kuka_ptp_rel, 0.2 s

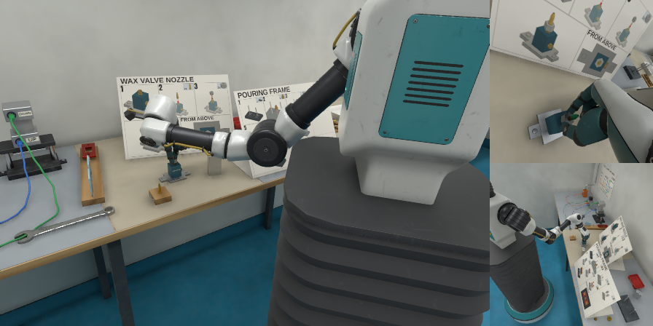R joints 32 -1 62 -38 -92 86, 534 -326 894, -1 0 -100, 5 -100 0, 5, tips 15 32 124, 15 61 125, 6 44 70, -10 40 62, -21 39 56. Torso joints 436. Base. Camera 130 533 1382, 17 -87 -47, -97 -22 5

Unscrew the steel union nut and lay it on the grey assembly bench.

PTP_REL {A1 -6.53, A2 2.20, A3 11.27, A4 7.34, A5 9.11, A6 -22.25}
GRIP(0.0)
SET_index({index_x 0.0, index_y -0.8, index_z -0.9})
SET_middle({middle_x 0.1, middle_y 0.2, middle_z -2.6})
SET_ring({ring_x 0.1, ring_y -0.2, ring_z -2.5})
SET_little({little_x -0.6, little_y 0.1, little_z -1.6})
